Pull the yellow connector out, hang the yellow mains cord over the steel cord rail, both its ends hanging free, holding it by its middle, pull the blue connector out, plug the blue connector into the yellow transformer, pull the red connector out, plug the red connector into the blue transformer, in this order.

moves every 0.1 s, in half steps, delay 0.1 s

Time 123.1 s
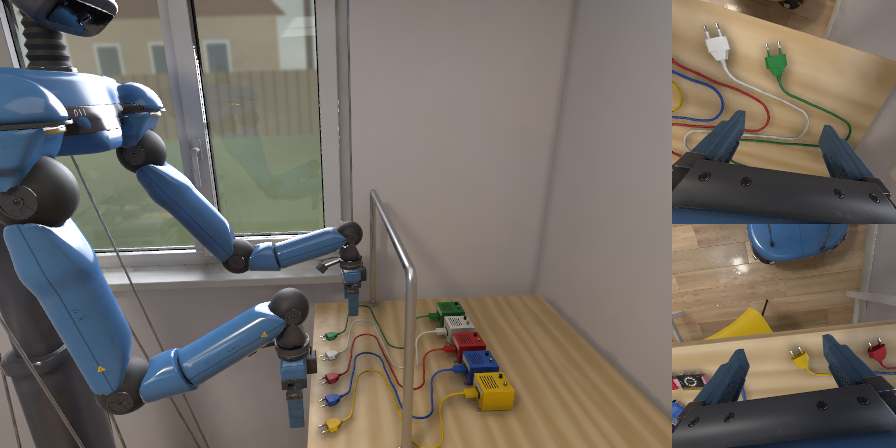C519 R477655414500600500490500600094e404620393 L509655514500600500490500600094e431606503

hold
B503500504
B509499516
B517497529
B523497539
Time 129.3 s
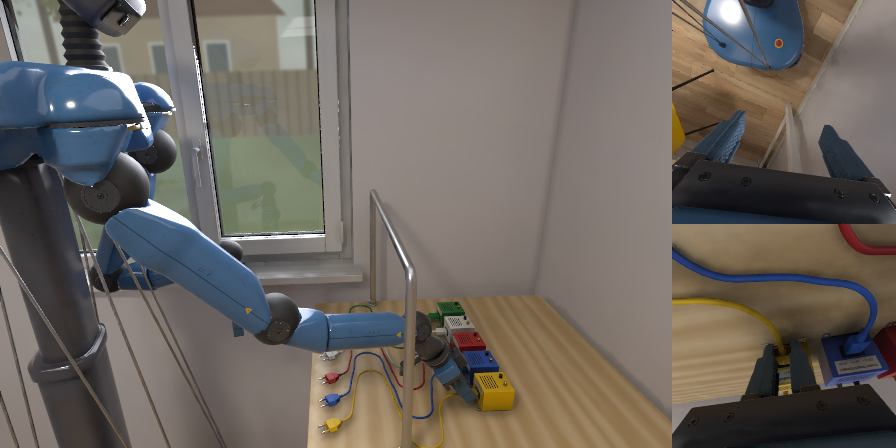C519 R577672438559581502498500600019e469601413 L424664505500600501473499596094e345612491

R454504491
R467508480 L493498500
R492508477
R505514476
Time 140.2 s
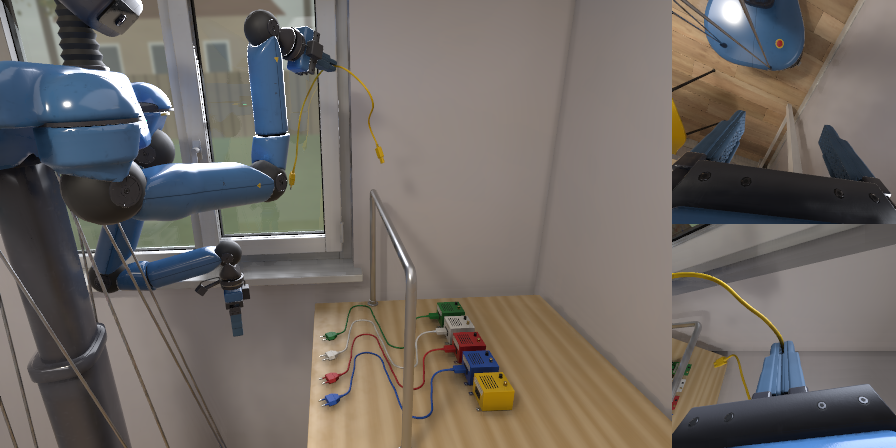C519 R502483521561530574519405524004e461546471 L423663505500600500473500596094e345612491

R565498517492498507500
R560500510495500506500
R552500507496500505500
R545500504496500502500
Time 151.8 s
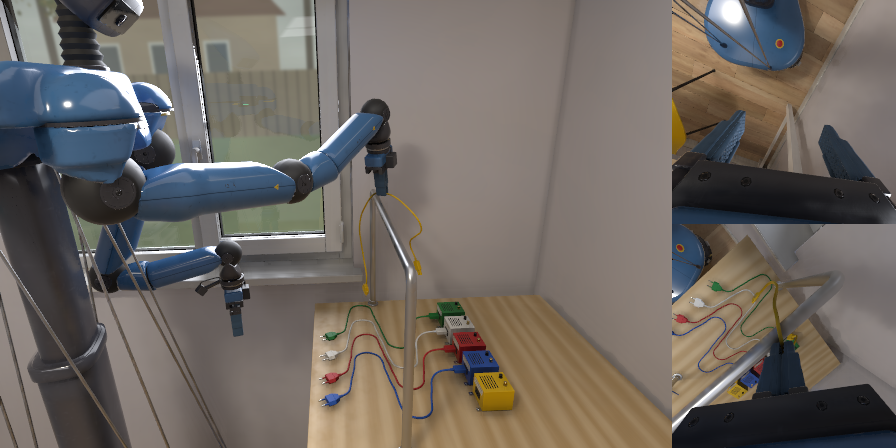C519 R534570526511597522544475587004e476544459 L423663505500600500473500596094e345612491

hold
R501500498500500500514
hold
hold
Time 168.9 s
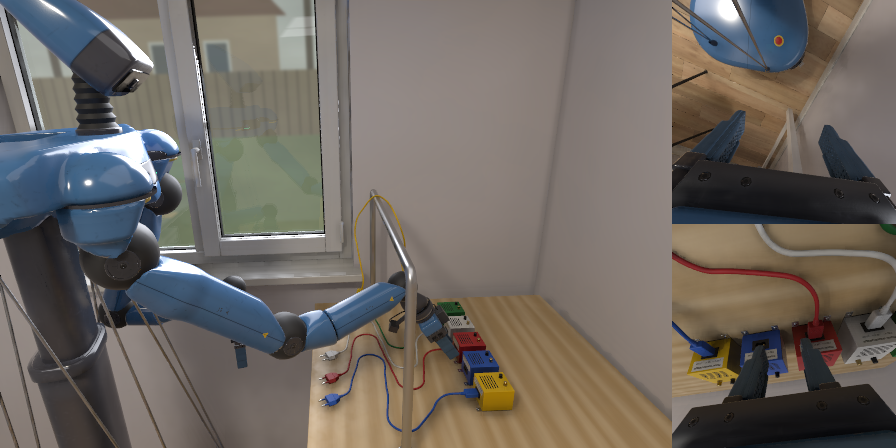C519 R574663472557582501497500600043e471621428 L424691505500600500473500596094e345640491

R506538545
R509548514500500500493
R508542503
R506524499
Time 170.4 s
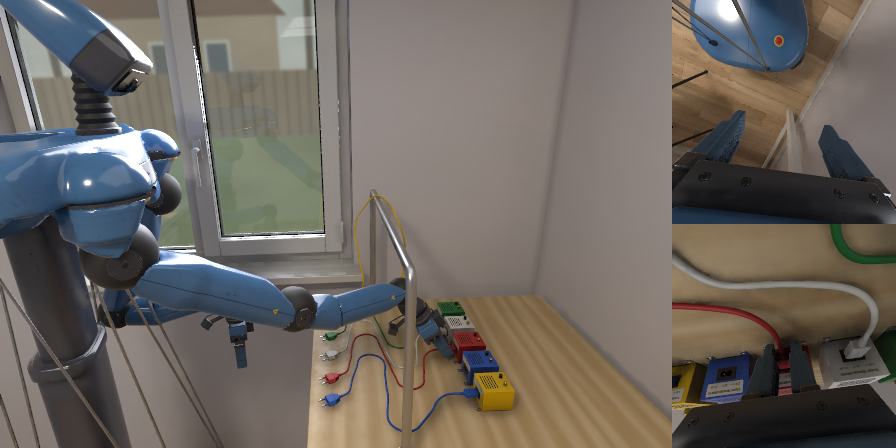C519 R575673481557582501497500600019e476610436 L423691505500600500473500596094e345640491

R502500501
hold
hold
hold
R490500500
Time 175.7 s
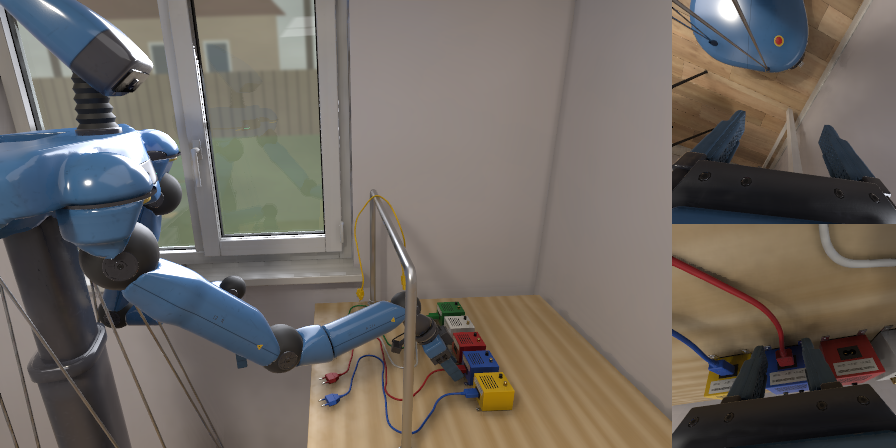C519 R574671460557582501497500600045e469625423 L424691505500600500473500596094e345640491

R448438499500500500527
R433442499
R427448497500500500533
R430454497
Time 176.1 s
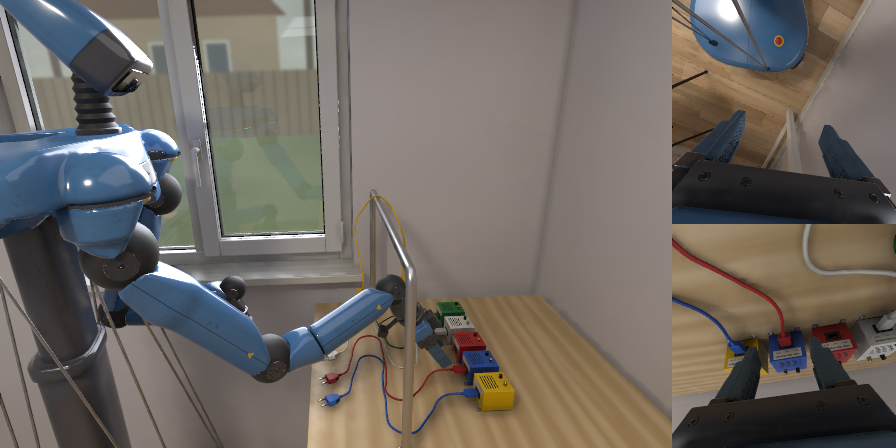C519 R563658459557582502497500600069e462631421 L423691505500600500473500596094e345640491

R443462499499500502511
R460474500
R477486500
R492494501500500500500
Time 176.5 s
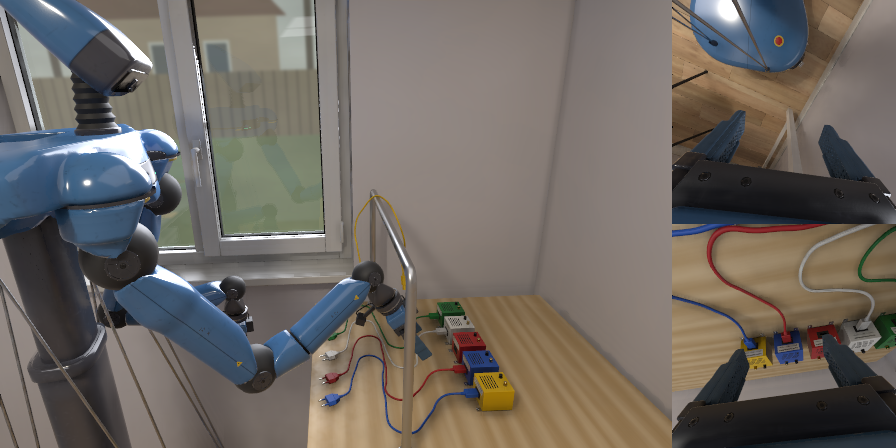C519 R550650459557582502497500600094e455635420 L423691505500600500473500596094e345640491

hold
hold
hold
hold
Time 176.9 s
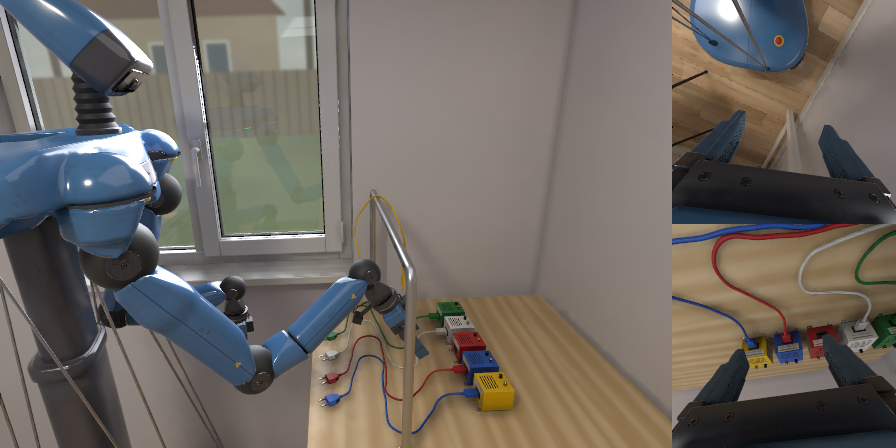C519 R550649459557582502497500600094e455635420 L423691505500600500473500596094e345640491

hold
hold
hold
hold
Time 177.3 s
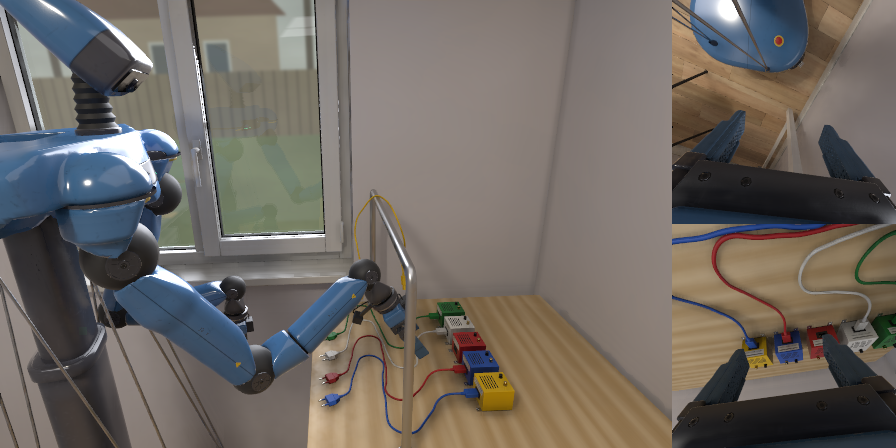C519 R550649459557582502497500600094e455635420 L423691505500600500473500596094e345640491

hold
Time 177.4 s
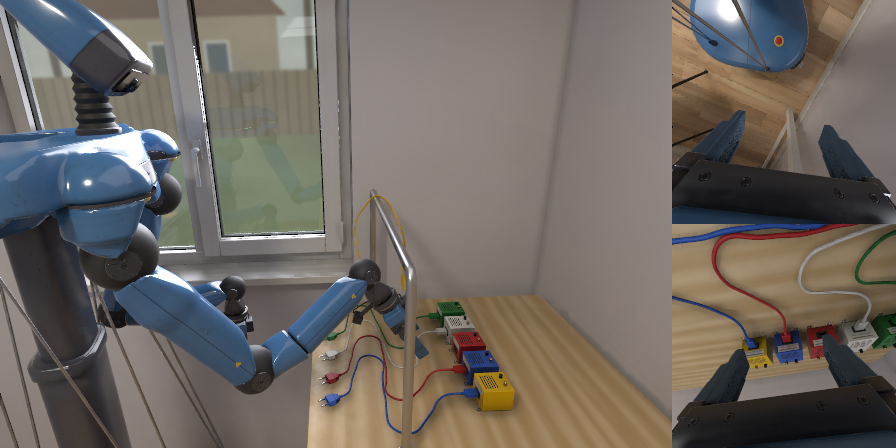C519 R550649459557582502497500600094e455635420 L423691505500600500473500596094e345640491

R498500499
done
